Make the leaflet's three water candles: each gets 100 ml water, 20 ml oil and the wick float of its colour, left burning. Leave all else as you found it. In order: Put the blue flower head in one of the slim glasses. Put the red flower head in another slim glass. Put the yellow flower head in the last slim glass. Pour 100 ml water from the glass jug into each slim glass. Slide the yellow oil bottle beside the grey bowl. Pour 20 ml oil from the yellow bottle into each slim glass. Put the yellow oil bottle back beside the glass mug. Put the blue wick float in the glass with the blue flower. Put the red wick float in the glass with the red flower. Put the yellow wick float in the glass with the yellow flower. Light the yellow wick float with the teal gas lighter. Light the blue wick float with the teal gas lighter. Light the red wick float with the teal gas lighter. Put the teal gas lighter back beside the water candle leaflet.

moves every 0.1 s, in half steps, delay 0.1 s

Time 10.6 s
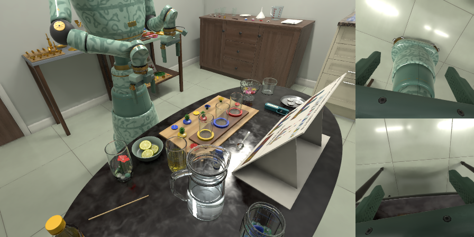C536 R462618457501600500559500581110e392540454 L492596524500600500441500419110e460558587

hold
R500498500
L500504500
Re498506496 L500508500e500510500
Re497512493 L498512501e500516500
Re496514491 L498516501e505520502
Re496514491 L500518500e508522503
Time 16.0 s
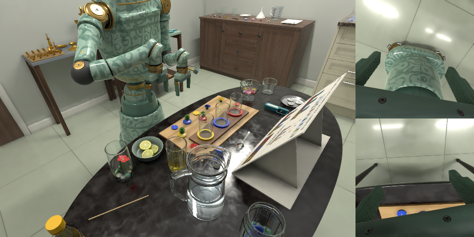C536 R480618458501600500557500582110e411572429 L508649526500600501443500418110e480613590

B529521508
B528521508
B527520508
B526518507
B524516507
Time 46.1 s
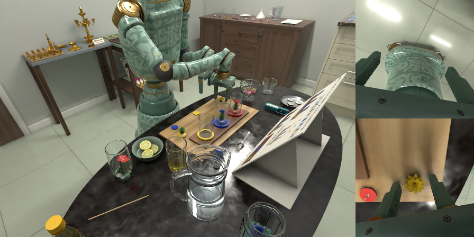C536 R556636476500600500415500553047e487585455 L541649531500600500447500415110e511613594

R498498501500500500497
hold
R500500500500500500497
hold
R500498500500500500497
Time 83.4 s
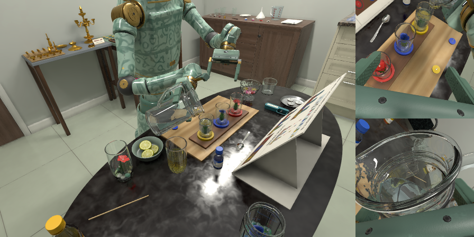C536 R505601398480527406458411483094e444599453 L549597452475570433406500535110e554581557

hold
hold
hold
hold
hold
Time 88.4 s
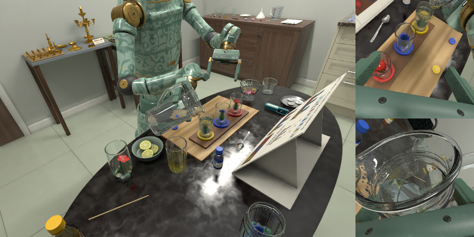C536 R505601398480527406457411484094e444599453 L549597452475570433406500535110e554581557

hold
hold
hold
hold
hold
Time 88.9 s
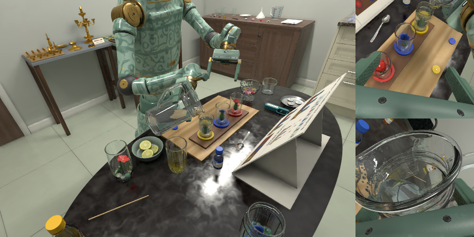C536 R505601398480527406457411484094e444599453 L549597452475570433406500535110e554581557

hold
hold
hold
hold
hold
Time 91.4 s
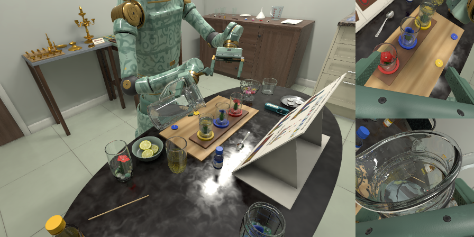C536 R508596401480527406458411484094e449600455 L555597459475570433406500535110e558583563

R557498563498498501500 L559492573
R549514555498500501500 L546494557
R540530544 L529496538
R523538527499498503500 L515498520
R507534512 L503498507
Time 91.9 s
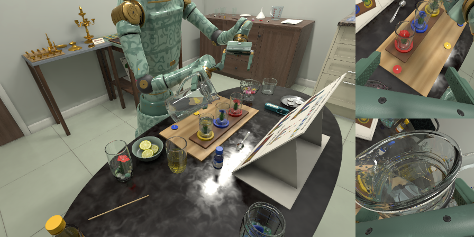C536 R523600416480527406455412484094e463604466 L569595475475570433406500535110e565583577

R498520505
hold
hold
R499492503
hold
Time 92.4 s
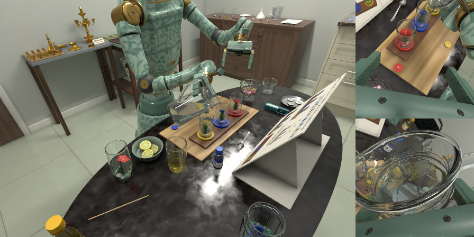C536 R524606417481527406455412484094e463605467 L570595476475570433406500535110e566583578

hold
hold
hold
hold
hold
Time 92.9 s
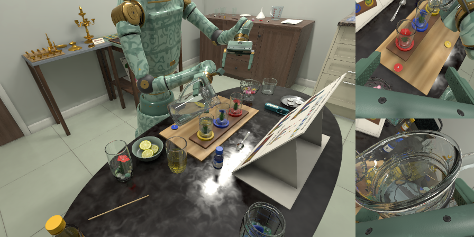C536 R524606417481527406455412484094e463605467 L570595476475570433406500535110e566583578

hold
hold
hold
hold
hold
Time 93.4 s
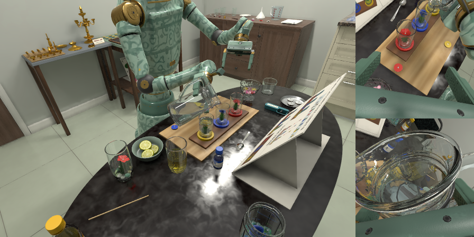C536 R524606417481527406455412484094e463605467 L570595476475570433406500535110e566583578

hold
hold
R502480504498500520500
R504468505496500536500
R506470504496500532500
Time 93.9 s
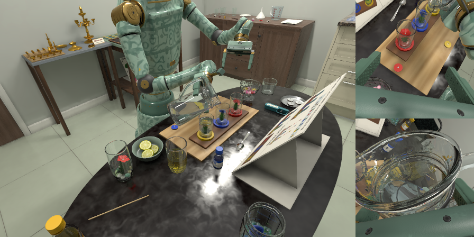C536 R524605417480526406459410484094e464604467 L570595476475570433406500535110e566583578

R503482503497500519500
R499490503
R499492503501500506500
hold
R499492503498500505500
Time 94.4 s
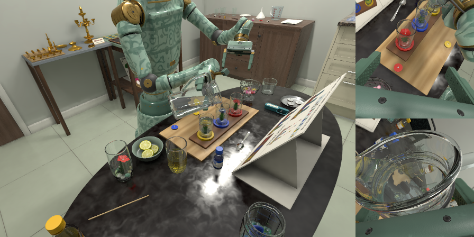C536 R525601418476522406473405484094e467603467 L570595476475570433406500535110e566583578

hold
hold
hold
hold
R499492503499500507500
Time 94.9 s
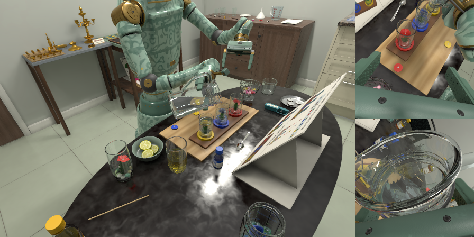C536 R525601418476522405474405485094e467603467 L570595476475570433406500535110e566583578

hold
hold
hold
hold
hold
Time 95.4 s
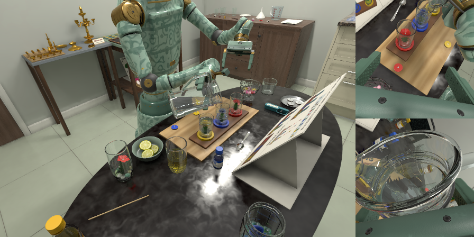C536 R525601418476522405475404485094e467603467 L570595476475570433406500535110e566583578

R499494503498500505500
hold
R499492503
R499492503500500504500
R499492503501500506500
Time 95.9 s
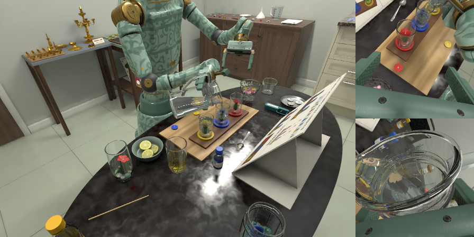C536 R525601418476521405475404485094e467603467 L570595476475570433406500535110e566583578

hold
R499494503498500505500
R498494501497500503500
R496500502499500494500
R494508502500500485500
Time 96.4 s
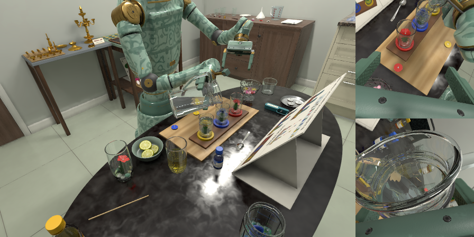C536 R525601418475521405476404485094e468603467 L570595476475570433406500535110e566583578

R493510503499500483500
R494506502500500489500e487502495
R496500502
R498494501499500503500
hold
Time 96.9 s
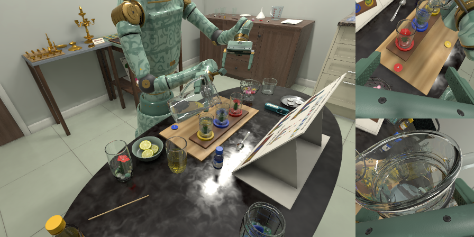C536 R524604418479525406463409484094e465604466 L570595476475570433406500535110e566583578

hold
hold
hold
hold
hold
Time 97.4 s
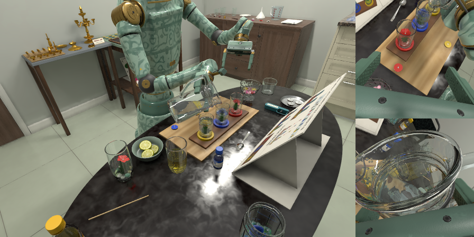C536 R524604417479525406462409484094e465604466 L570595476475570433406500535110e566583578

hold
hold
hold
hold
hold
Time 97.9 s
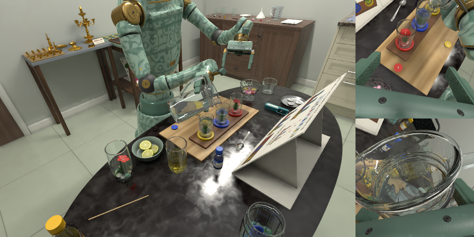C536 R524604418479525406462409484094e465604466 L570595476475570433406500535110e566583578

hold
hold
hold
hold
hold
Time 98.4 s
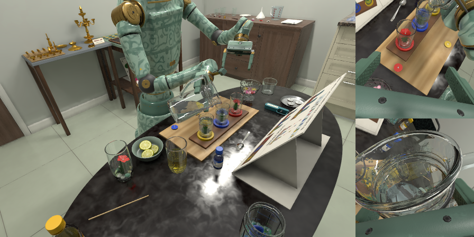C536 R524604418479525406462409484094e465604466 L570595476475570433406500535110e566583578

hold
hold
hold
hold
hold
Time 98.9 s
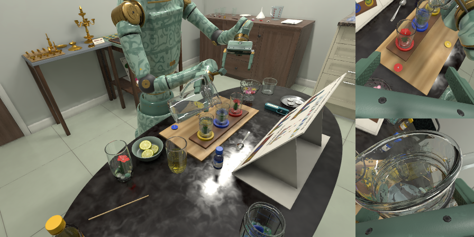C536 R524604418479525406462409484094e465604466 L570595476475570433406500535110e566583578

hold
hold
hold
hold
hold
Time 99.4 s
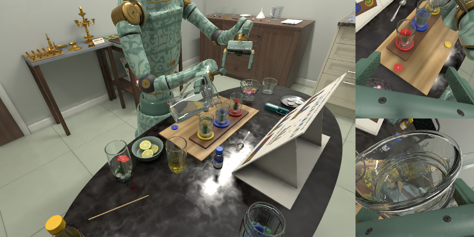C536 R524604418479525406462409484094e465604466 L570595476475570433406500535110e566583578

hold
hold
hold
hold
hold
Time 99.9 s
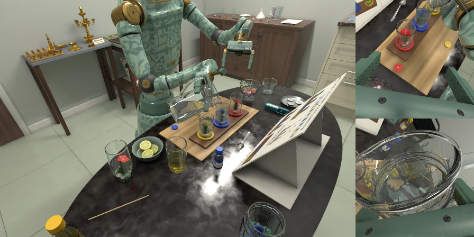C536 R524604418479525406462409484094e465604466 L570595476475570433406500535110e566583578

hold
hold
hold
hold
hold
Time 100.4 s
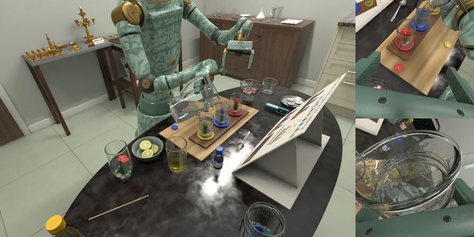C536 R524604418479525406462409484094e465604466 L570595476475570433406500535110e566583578

hold
hold
hold
hold
hold
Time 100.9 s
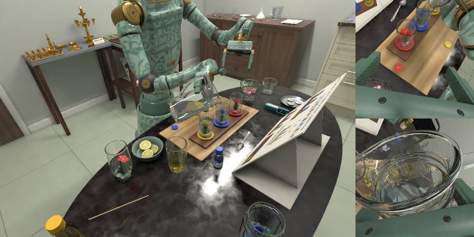C536 R524604418479525406462409484094e465604466 L570595476475570433406500535110e566583578

hold
hold
hold
hold
hold
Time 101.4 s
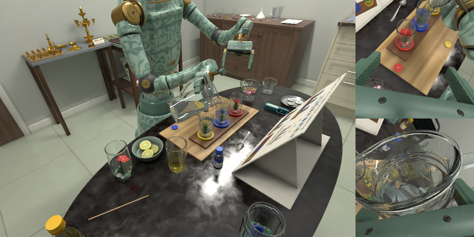C536 R524604418479525406462409484094e465604466 L570595476475570433406500535110e566583578

hold
hold
hold
hold
hold
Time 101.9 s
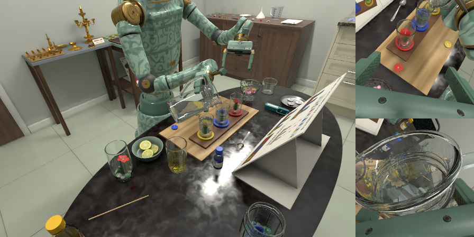C536 R524604418479525406462409484094e465604466 L570595476475570433406500535110e566583578

hold
R502486504498500516500
R503478503497500528500
R503478503497500523500
R501486502499500513500
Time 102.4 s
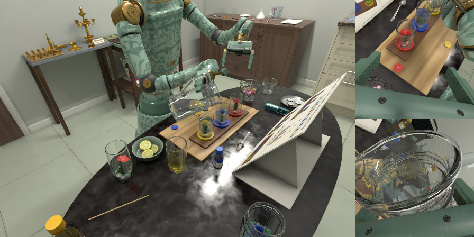C536 R525602418477523405471406484094e467603466 L570595476475570433406500535110e566583578

hold
R499492503498500505500
hold
hold
hold
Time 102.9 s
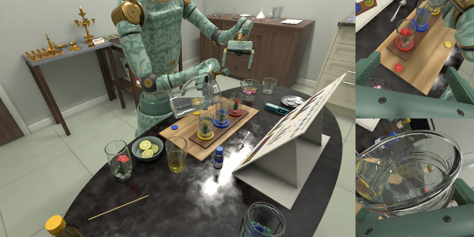C536 R525601418476521405476404485094e467603466 L570595476475570433406500535110e566583578

hold
hold
hold
R496500502498500496500
R494506502499500487500
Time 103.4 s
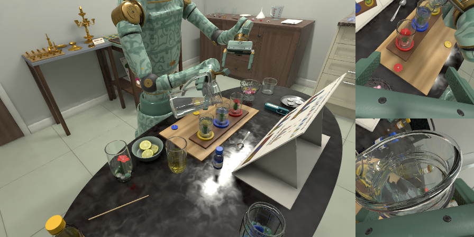C536 R525601418476521405475404485094e467603466 L570595476475570433406500535110e566583578

R494508502501500487500
R494504502501500491500
R496500502
R499496503498500501500
R499494503
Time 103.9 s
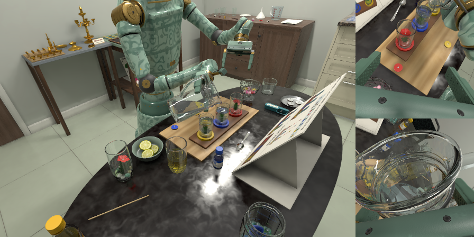C536 R524603418479525406464408484094e465604466 L570595476475570433406500535110e566583578

hold
hold
hold
hold
hold
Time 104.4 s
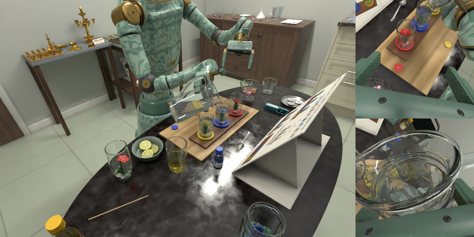C536 R525603418479525405463408484094e465604466 L570595476475570433406500535110e566583578

hold
hold
hold
hold
hold
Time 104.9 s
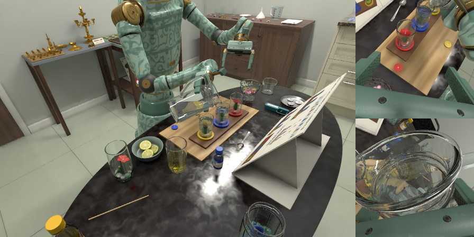C536 R525603418479525405463408484094e465604466 L570595476475570433406500535110e566583578

hold
hold
hold
hold
hold
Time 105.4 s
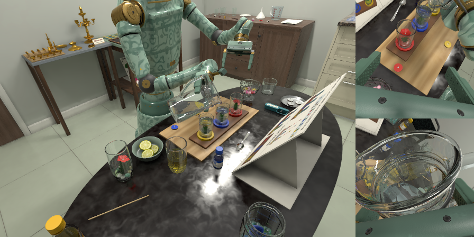C536 R525603418479525405463408484094e465604466 L570595476475570433406500535110e566583578

hold
hold
hold
hold
hold
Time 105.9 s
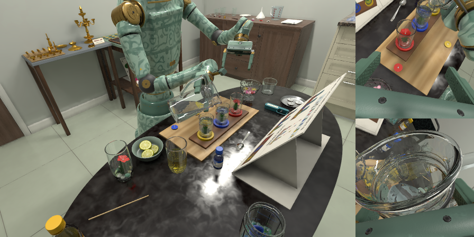C536 R525603418479525405463408484094e465604466 L570595476475570433406500535110e566583578

hold
hold
hold
hold
hold
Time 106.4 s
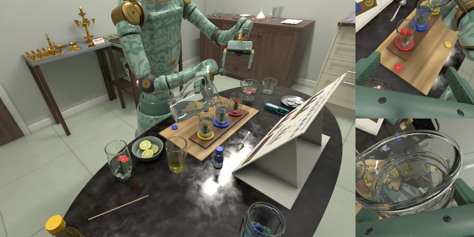C536 R525603418479525405463408484094e465604466 L570595476475570433406500535110e566583578

hold
hold
hold
hold
hold
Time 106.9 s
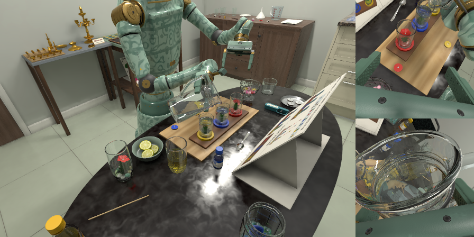C536 R525603418479525405463408484094e465604466 L570595476475570433406500535110e566583578

hold
hold
hold
hold
hold
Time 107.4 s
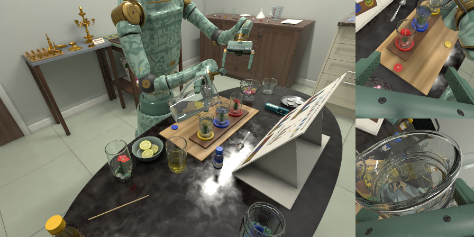C536 R525603418479525405463408484094e465604466 L570595476475570433406500535110e566583578

hold
hold
hold
hold
hold
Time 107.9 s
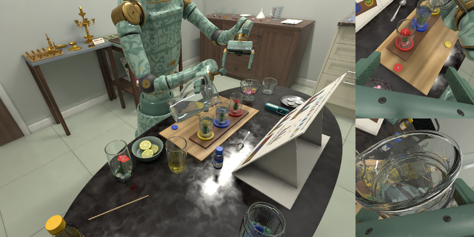C536 R525603418479525405463408484094e465604466 L570595476475570433406500535110e566583578

hold
hold
hold
hold
hold
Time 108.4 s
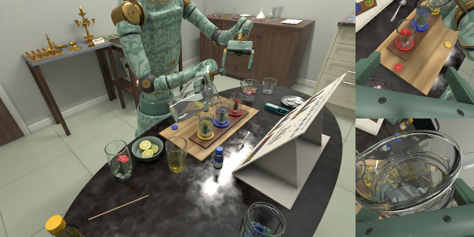C536 R525603418479525405463408484094e465604466 L570595476475570433406500535110e566583578

hold
hold
hold
hold
hold
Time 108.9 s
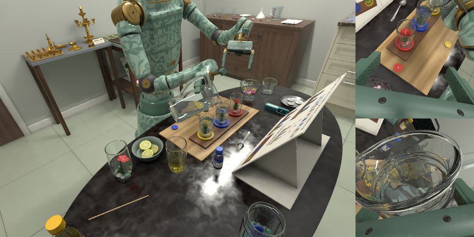C536 R525603418479525405463408484094e465604466 L570595476475570433406500535110e566583578

hold
hold
R502478506 L513498516
R507462512 L529498533
R524466531499500503500 L543498551
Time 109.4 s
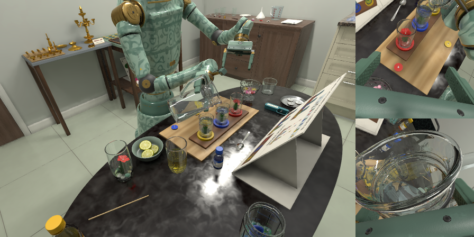C536 R525602418479525406463408484094e465604466 L571595477475570433406500535110e566583579

R542482547 L554498560e512500543
R551492554498500501500 L559498562
R552498556e548498551 L556498559
R547508554e543496549 L541498546
R540516548 L527498532
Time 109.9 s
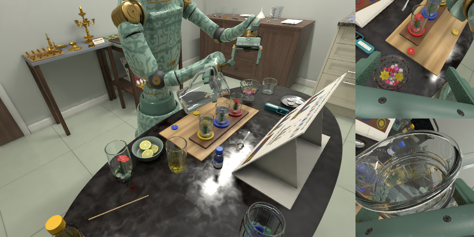C536 R536599429479525406462409484094e477603476 L585595492475570433406500535110e570582590

R530518535 L512498517
R522516526 L502500506
R510504513
hold
R499494503499500503500
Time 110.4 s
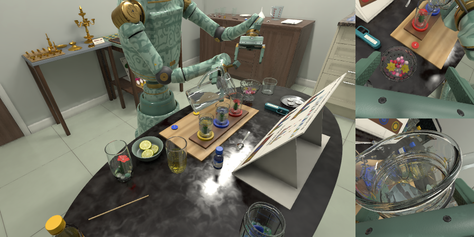C536 R544604437479525406462409484094e484602483 L589596496475570433406500535110e571582592

hold
hold
hold
R496494502
hold
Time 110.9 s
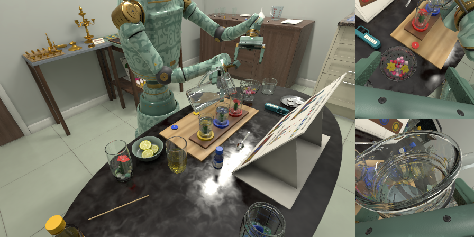C536 R544604437479525406461409484094e484602483 L589596496475570433406500535110e571582592

hold
hold
hold
hold
hold
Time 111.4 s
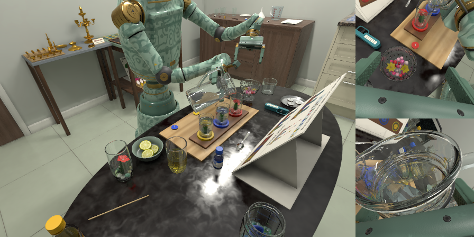C536 R544604437479525406461409484094e484602483 L589596496475570433406500535110e571582592

hold
hold
hold
hold
R503482501498500520500
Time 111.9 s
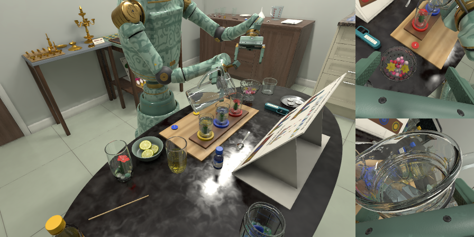C536 R544604437479525406461409484094e484602483 L589596496475570433406500535110e571582592

R505470502498500536500
R506474504498500531500
R503484503497500519500e509496507
Re503500507
hold
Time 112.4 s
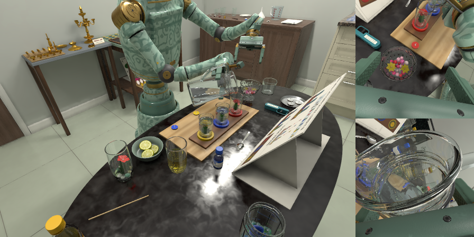C536 R545600437475520405479403485094e487600484 L589596496475570433406500535110e571582592

R499492503500500504500
hold
hold
R498494501498500505500
hold
